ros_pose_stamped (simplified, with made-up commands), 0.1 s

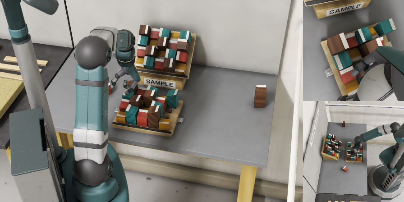R 224 437 141, -59 6 -80, 80 -5 -60, 31, tips 15 15 124, 15 79 126, 7 43 74. Base. Camera 52 -913 1270, 16 73 -66, 97 -25 -4
pose: {position: {x: 0.2243, y: 0.4374, z: 0.1407}, orientation: {x: -0.694, y: -0.647, z: 0.207, w: 0.236}}
gripper: {position: 0.0309}
thumb: {thumb_x: 0.0155, thumb_y: 0.0152, thumb_z: 0.1242}
index: {index_x: 0.0152, index_y: 0.0789, index_z: 0.1256}
middle: {middle_x: 0.0066, middle_y: 0.0431, middle_z: 0.0740}
base: {forward: 0.0000, left: 0.0000, turn_left: 0.000}

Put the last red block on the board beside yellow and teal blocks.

pose: {position: {x: 0.2162, y: 0.4621, z: 0.1379}, orientation: {x: -0.572, y: -0.771, z: 0.184, w: 0.211}}
gripper: {position: 0.0310}
thumb: {thumb_x: 0.0156, thumb_y: 0.0151, thumb_z: 0.1241}
index: {index_x: 0.0153, index_y: 0.0787, index_z: 0.1256}
middle: {middle_x: 0.0066, middle_y: 0.0432, middle_z: 0.0741}
